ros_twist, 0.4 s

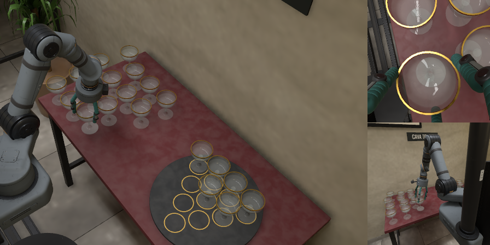R 454 209 155, 1 25 -97, 87 47 13, 90. Base. Camera -74 -862 1416, 48 46 -75, 76 -65 8

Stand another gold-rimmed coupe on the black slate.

twist: {linear: {x: 0.031, y: -0.227, z: 0.020}, angular: {x: 0.00, y: 0.01, z: -0.54}}
gripper: {position: 0.077}
cmd_vel: {linear: {x: 0.000, y: 0.000}, angular: {z: 0.000}}
